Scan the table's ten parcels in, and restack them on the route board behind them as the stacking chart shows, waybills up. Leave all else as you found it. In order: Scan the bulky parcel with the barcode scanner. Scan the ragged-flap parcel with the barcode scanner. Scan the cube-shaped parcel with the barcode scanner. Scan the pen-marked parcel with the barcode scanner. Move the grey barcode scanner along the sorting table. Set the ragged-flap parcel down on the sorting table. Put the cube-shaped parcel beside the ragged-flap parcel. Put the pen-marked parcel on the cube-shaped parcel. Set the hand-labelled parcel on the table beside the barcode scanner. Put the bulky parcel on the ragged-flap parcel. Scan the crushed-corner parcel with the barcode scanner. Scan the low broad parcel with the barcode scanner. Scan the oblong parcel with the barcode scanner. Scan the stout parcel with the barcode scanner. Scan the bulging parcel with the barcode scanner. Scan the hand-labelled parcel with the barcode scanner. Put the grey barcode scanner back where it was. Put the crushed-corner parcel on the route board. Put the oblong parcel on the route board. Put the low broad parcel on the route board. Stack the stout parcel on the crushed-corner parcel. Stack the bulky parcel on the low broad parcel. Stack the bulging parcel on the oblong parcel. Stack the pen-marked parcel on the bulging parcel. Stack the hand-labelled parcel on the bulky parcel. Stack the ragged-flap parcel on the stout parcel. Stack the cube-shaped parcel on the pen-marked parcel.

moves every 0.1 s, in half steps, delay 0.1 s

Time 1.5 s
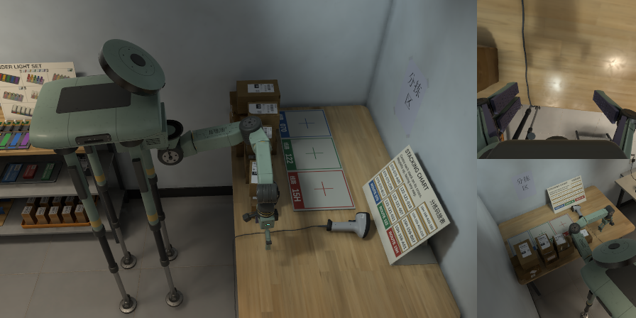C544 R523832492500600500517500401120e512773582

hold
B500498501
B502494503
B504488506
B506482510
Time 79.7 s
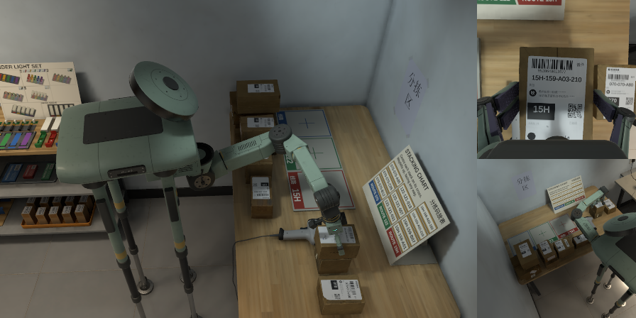C544 R591819478531595500505499400115e542768563

R500452500
R500434500
R500424500
R500414500
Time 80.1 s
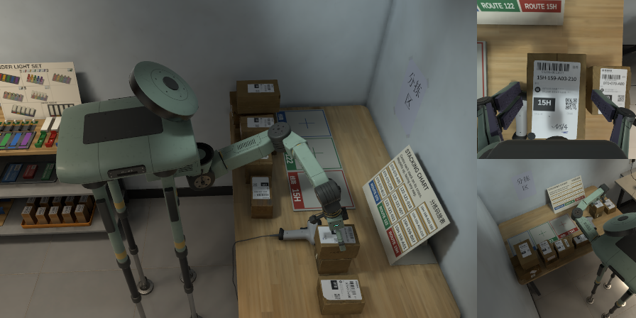C544 R591808478531595500505499400115e540763561

R499408498
R500420500
R501442502
R500472500
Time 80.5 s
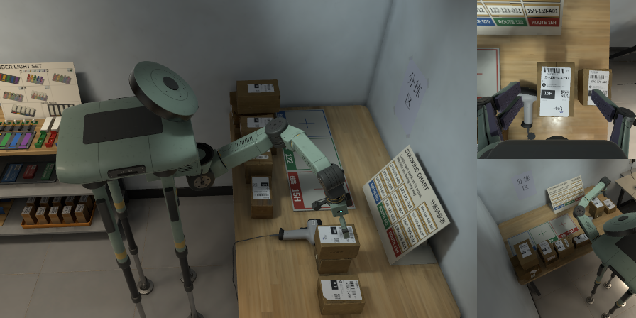C544 R591792478531595500504499400115e538756558

R500492500
hold
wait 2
B500500501
B501501506
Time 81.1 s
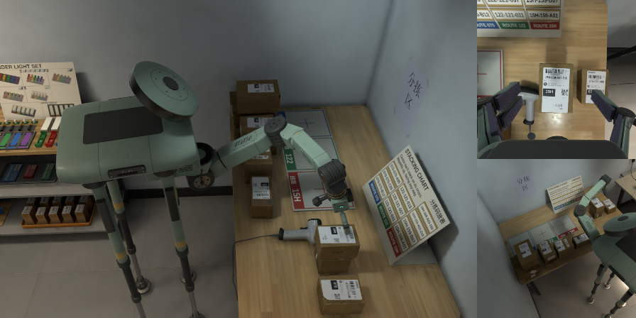C544 R591788478531595500505499400115e537755558

B502504516
B503507529
B505510541
B506512550
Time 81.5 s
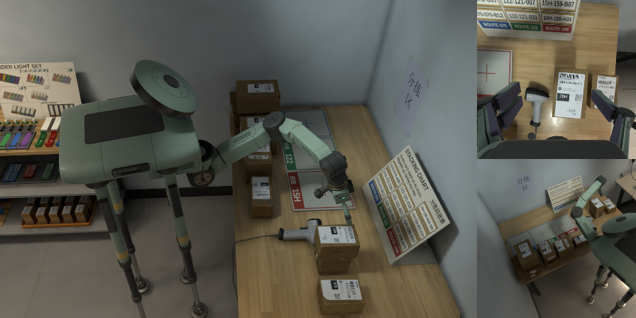C544 R594788492531595503511499401115e536755565

B507513558
B507515565
B508517571
B508518575
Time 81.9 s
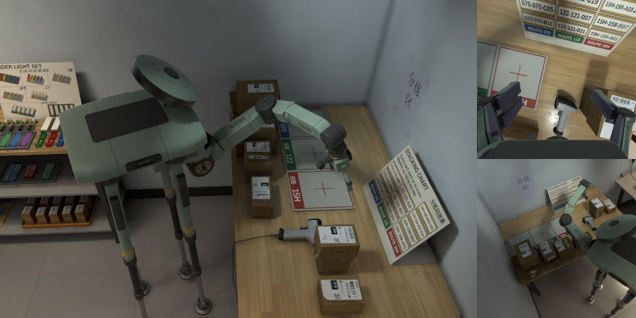C544 R599788534530595508529499404115e529755594

B509518575
B508517575
B508517571
B507515566
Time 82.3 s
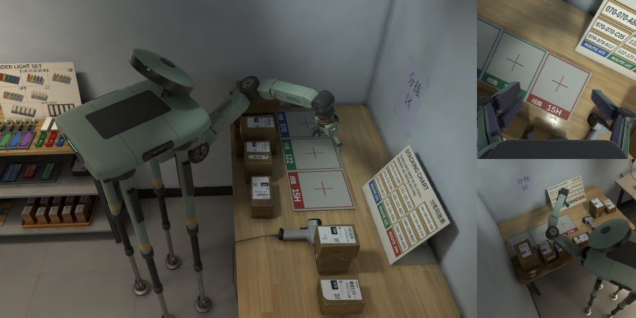C544 R595788587527595514549499413115e513755629

R499500498500500500500 B507514560
B506512552
R501500497 B505510542
B504507532
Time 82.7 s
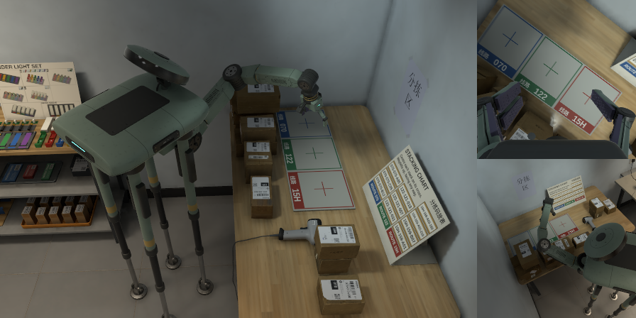C544 R582788628525595519565498424115e491755658

B502504520
B501502508
hold
hold
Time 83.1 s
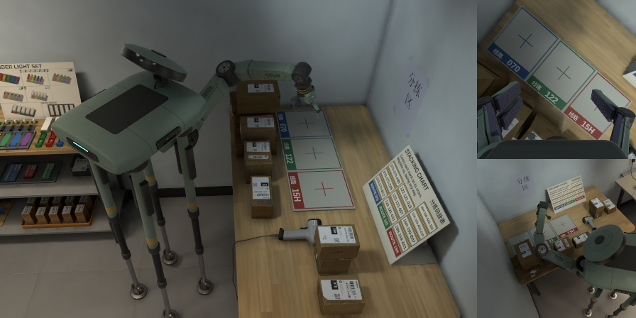C544 R578788636524595520567498426115e486755663

hold
hold
R475504507497508503505
R445510513492518506500
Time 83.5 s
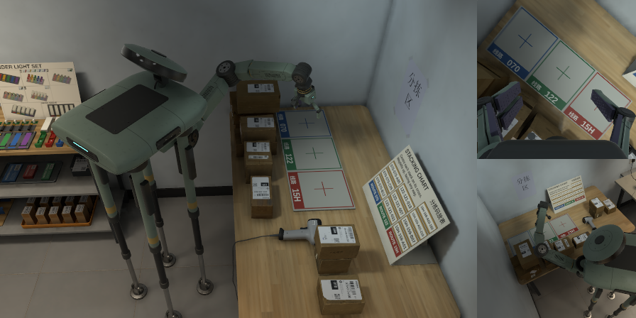C544 R578788635524595520567499426115e487755663

R417516520489526509500
R404518524488532512500
R395520523486536513500
R395520523484536513500
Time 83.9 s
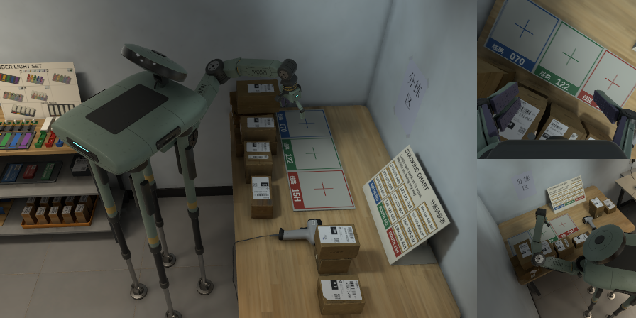C544 R560792640520598508550496414120e474759673

R395520525485534515500
R395520525487534514500e419530535
R393520524487536514500e411518527
R397518523487534514500e418522522
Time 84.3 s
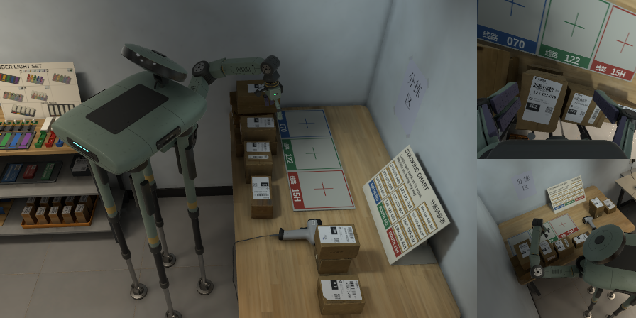C544 R537796645511599493527491404120e456767683

R416514518488528512500e436514512
R439510515491520510500e445496504
R466506508496510506500e469488498
R487502501497504503500
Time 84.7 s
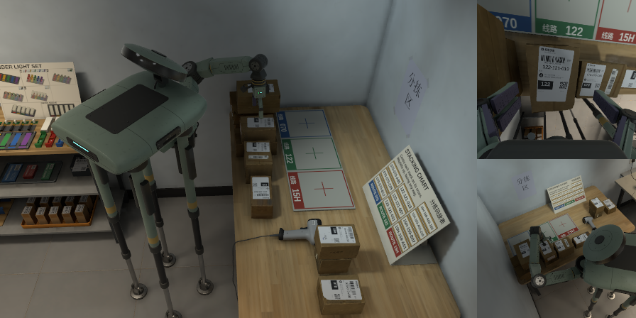C544 R521799649503599485510485402120e440769687

hold
hold
hold
hold
R502500499
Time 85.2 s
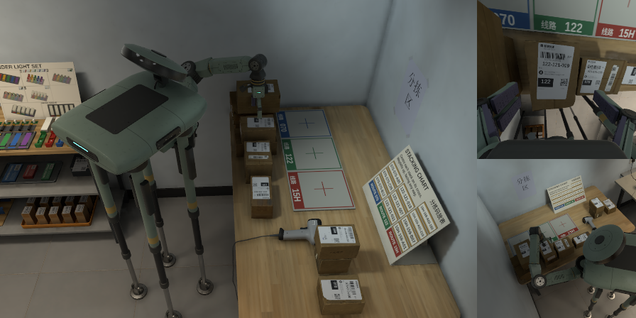C544 R521799649502599484510484402120e439769686

hold
hold
hold
R500524500
R500546500
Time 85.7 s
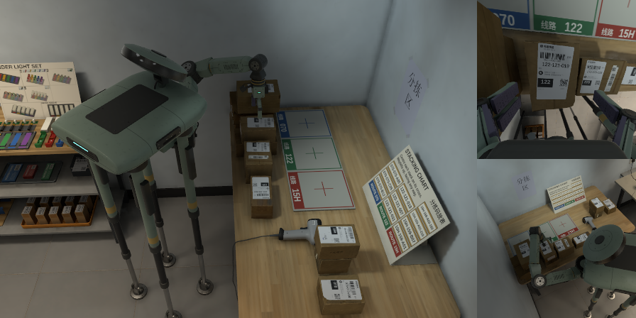C544 R521799649502599484510484402120e439769686

R501550502
R501542502
R500538500
R499534498
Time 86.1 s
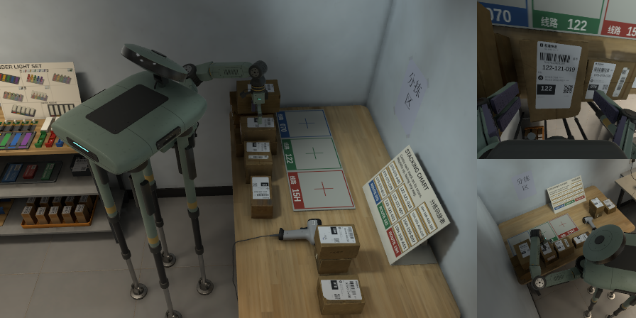C544 R521809649501599484510484402120e439774688

R500526496
R501512491
R501506487504500500500
R502504488507500501500
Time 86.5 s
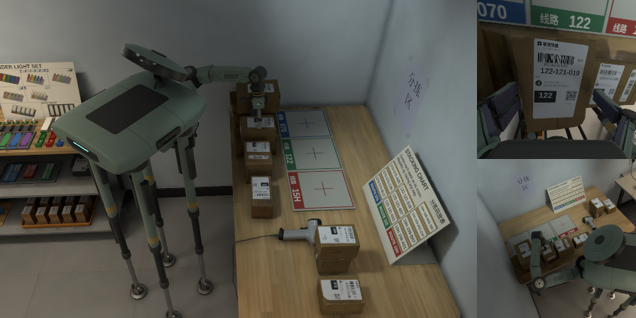C544 R521814648502599484510484402120e438777689

R501506493512500502500
R500508496515500500500
R500508496516500502500
R501510497516500502500
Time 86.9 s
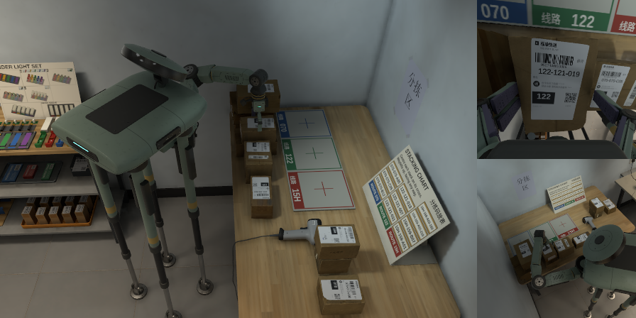C544 R521816646501600493510493401120e440774688

R501516497
R501522497
R499526498
R499526498
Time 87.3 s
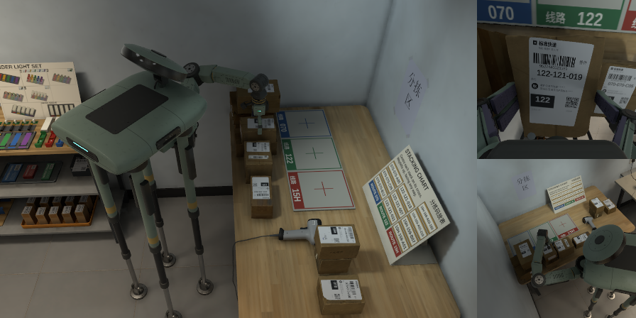C544 R521819646500600500510500400120e442772687

R500516500
hold
hold
R500500500500500500495
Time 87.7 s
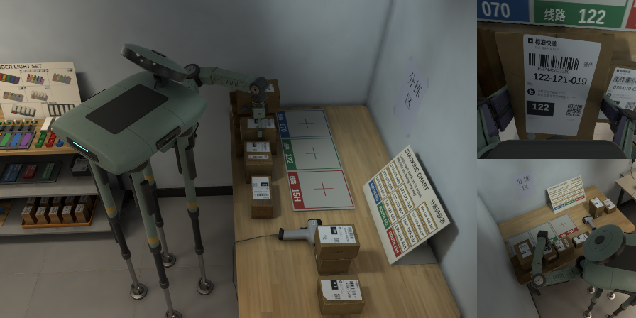C544 R521822646500600500510500400120e442774688

hold
hold
R499500498500500500504
hold
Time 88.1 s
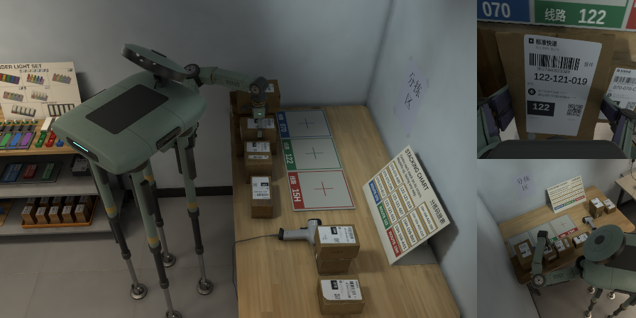C544 R521822646500600500510500400119e442774688

hold
hold
R500484500
R501464497
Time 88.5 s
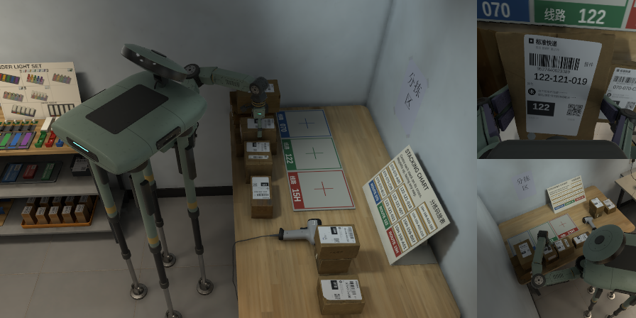C544 R521822646500600500510500400119e442774688

R501442491e504464489
R501430478
R503426451
R501434426
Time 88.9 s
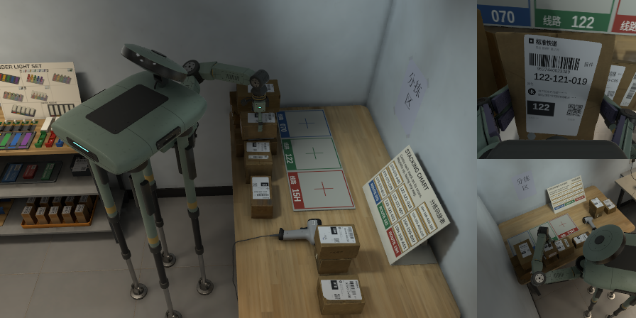C544 R521809642500600500510500401119e443767686

R502438412500502500500
R503438410
R503442405
R502450403e559464466
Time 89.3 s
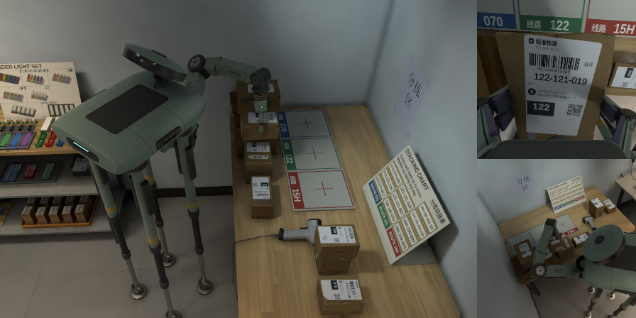C544 R522796623500600500509500400119e452757680

R501462400500502500500e570478466
R502472397e583494465
R504484392e587498460
R504494392e589502453
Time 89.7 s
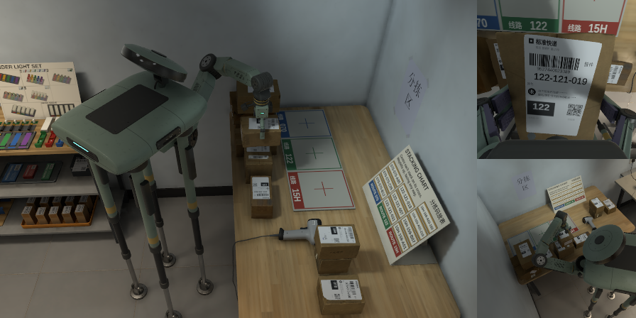C544 R522789601500600501509501400119e468751672

R503498394e586502448
R502500393498502501500e587506439
R502500393e584504432
R504498392e581510426
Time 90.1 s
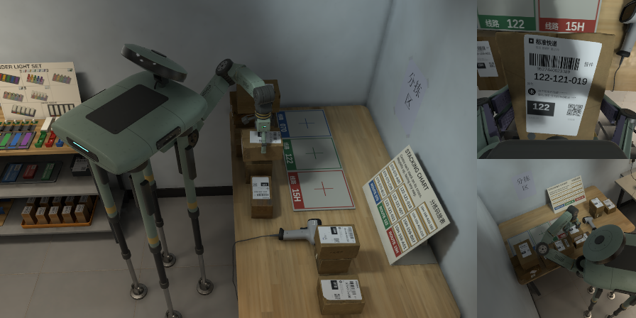C544 R522789578499600501508501400119e487751660

R503498394e574508418
R502500393e559496414
R502498393499502498500e555500409
R504496392e555510405
